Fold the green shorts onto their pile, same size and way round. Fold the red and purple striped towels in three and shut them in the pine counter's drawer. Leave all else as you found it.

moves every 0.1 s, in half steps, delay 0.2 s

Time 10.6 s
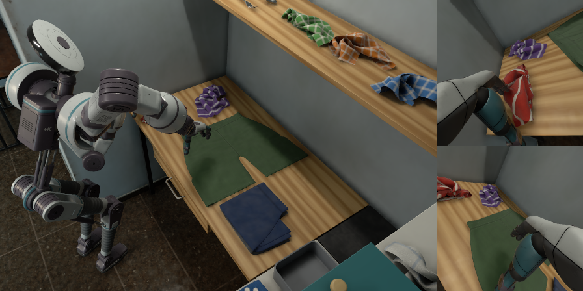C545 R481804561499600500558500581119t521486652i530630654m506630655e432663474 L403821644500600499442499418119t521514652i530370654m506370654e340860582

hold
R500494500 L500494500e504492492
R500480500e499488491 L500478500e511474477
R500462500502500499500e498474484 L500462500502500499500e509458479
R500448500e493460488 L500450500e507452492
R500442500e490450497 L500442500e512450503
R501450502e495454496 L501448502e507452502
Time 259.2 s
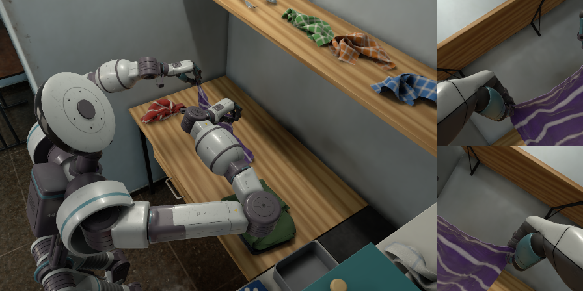C545 R521752548541584536564445555000t521551652i529567654m506567654e544736416 L481752611550584524425555464000t518446653i530435656m506436656e326760597

R458518473e499504506 L460516472498502504500
R458514473e499502506 L460514472
R461512477498500501500e497502510 L461512474500500503500
R466510478497500502500e499504508 L467510475500500503500e457344479
R466508478e499504508 L468510474
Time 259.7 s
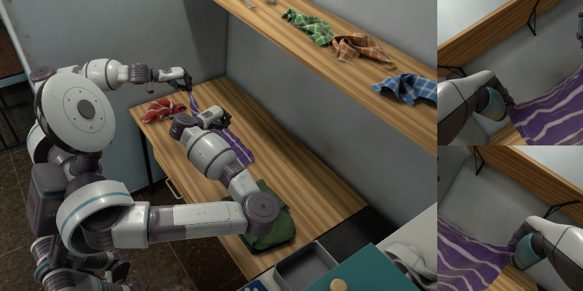C545 R510756541540585534564448556000t521551652i529567654m506567654e544738417 L469757604548585523423553464000t518446653i530435656m506436656e310742593

R461508474498500504500e497504512 L461510474497500502500
R460506475e498502511 L458508473
R464506477e497502512 L462506478
R474502484 L472502486500500503500
R488500494
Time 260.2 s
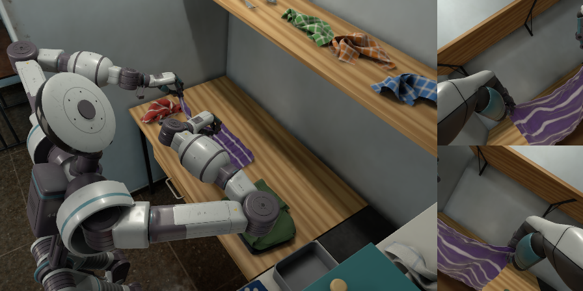C545 R501759535538586533565450557000t521551652i529568654m506567654e543739419 L461759597546586522423551463000t518446653i530435656m506436656e301708585

hold
L501502502
R501502502498500501500
hold
hold
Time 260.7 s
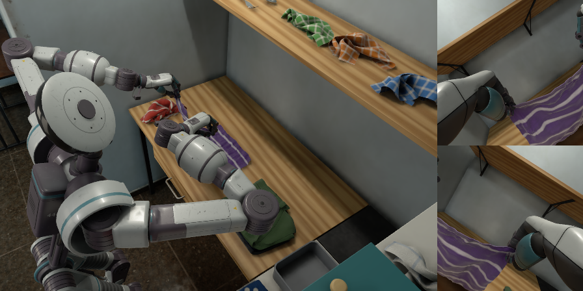C545 R497759533538587533565450557000t521551652i529568654m506567654e543739421 L457759596545586522422550463000t518446653i530435656m506436656e298703582

hold
hold
hold
hold
hold
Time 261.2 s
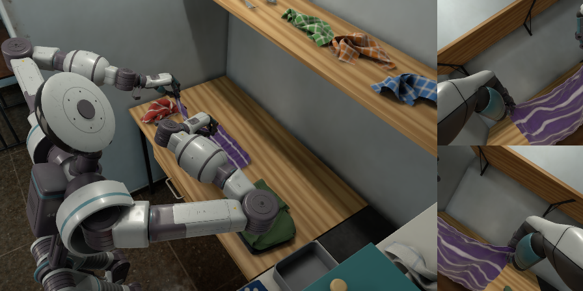C545 R497759533537587533565450557000t521551652i529568654m506567654e543739421 L457759596545586522422550463000t518446653i530435656m506436656e298703582

hold
hold
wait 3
R509498506 L510498507498500501500
R521496515 L519496516
R532496524498500501500 L530496525500502503500
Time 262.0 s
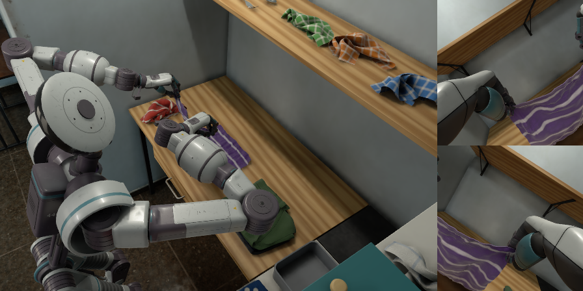C545 R497759533537587533565450557000t521551652i529568654m506567654e543739421 L457759596545586522422550463000t518446653i530435656m506436656e298703582

R537498527498500504500e501492494 L537496527500502503500
R531498522 L532498524e527554527
R521498515 L520498517498500501500e515562521
R513496511500500500500 L511494515500498500500e510586517
R511498509 L509496516e516630518
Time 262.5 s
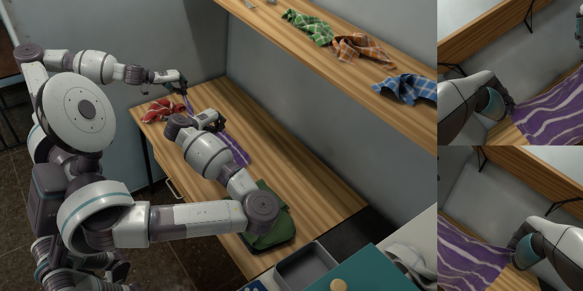C545 R505758539536588531566452558000t521551652i529568654m506567654e543738419 L465758602544588520420548463000t518446653i530435656m506436656e304712589

R514500512 L512500513498500501500e529664516
R523502518498500501500 L522504516e549658514
R534504522 L533502521500500503500e562628514
R540508525500500503500 L539506523500500503500e569596514
R542510524500500503500 L543508525500500503500
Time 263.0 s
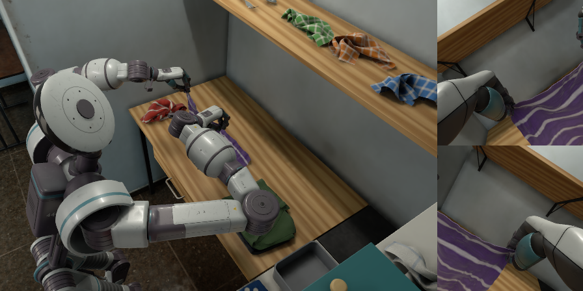C545 R510758543536588530567453558000t521551652i529568654m506567654e543737419 L469758606543588519420547462000t518446653i530434656m506436656e311746593

R542512524498500504500 L542514527500500503500
R540516525 L539516526500500503500
R538520525 L535520524500500503500
R534524522500498500500e499508498 L534524522
R531526519 L533528521
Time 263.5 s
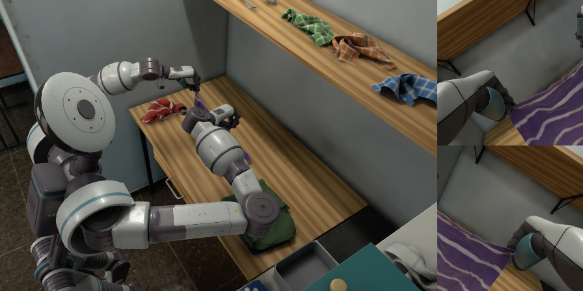C545 R521762549533590529568456559000t521551652i529568654m506567654e543740418 L480762612540590518418544462000t518446653i530434656m506436656e328765596

R530530518500500500500 L530530520500498500500
R529538519 L529536519
R529538519501500502500 L529538519
R529540519e498516501 L527540520501500502500
R527540517500500500500 L529540519
